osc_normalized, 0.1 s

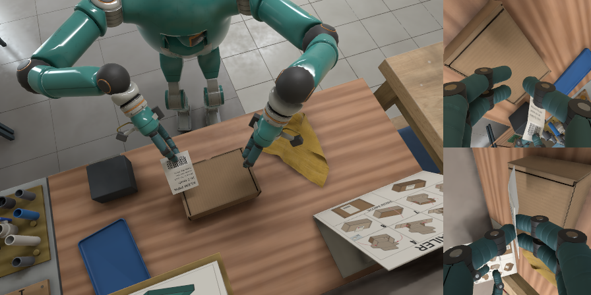R 635 -51 980, 61 44 -66, -67 -16 -73, 0, tips 0 -8 144, 12 3 145, -12 6 145. L 672 143 1003, 30 -33 -89, 80 -43 43, 11, tips 0 15 145, 12 -14 147, -12 -14 146. Base. Camera 878 43 1646, -36 5 -93, 11 99 1

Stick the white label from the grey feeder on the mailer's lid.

[0.045, 0.131, 0.001, 0.000, 0.000, 0.000, 1.00, 0.000, 0.000, 0.000, 0.000, 0.000, 0.000, 0.000, 0.000, 0.000, 0.026, -0.023, 0.005, 0.000, 0.000, 0.000, 0.81, 0.000, 0.000, 0.000, 0.000, 0.000, 0.000, 0.000, 0.000, 0.000, 0.000, 0.000, 0.000]
